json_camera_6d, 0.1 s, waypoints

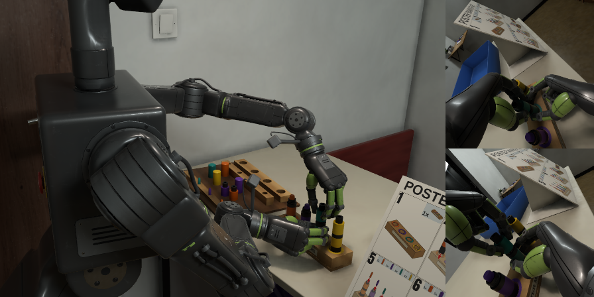R 230 195 1135, 79 8 61, 56 31 -77, 17, tips 16 30 125, 24 62 125, 7 61 125, -10 43 56, -22 41 51. L 233 149 1122, -2 93 36, -60 -29 74, 17, tips 16 -31 124, 23 -62 125, 6 -64 125, -10 -42 56, -22 -42 51. Base. Camera 1405, 2 -93 -36
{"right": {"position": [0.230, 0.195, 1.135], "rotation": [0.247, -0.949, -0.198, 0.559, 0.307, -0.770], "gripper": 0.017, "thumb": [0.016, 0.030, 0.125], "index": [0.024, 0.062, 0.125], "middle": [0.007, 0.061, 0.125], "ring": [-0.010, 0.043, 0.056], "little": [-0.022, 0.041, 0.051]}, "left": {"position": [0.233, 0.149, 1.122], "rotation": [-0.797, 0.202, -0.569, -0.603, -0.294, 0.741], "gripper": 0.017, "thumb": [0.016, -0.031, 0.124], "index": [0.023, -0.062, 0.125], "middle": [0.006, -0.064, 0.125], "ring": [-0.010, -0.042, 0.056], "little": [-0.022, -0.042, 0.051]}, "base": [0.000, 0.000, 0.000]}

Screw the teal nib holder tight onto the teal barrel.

{"right": {"position": [0.229, 0.194, 1.136], "rotation": [0.247, -0.949, -0.198, 0.560, 0.307, -0.769], "gripper": 0.003, "thumb": [0.019, 0.060, 0.113], "index": [0.022, 0.048, 0.120], "middle": [0.005, 0.045, 0.117], "ring": [-0.011, 0.042, 0.056], "little": [-0.021, 0.042, 0.052]}, "left": {"position": [0.233, 0.150, 1.122], "rotation": [-0.911, 0.131, -0.391, -0.412, -0.334, 0.847], "gripper": 0.002, "thumb": [0.017, -0.046, 0.120], "index": [0.022, -0.056, 0.123], "middle": [0.006, -0.056, 0.122], "ring": [-0.010, -0.043, 0.056], "little": [-0.021, -0.041, 0.051]}, "base": [0.000, 0.001, 0.000]}
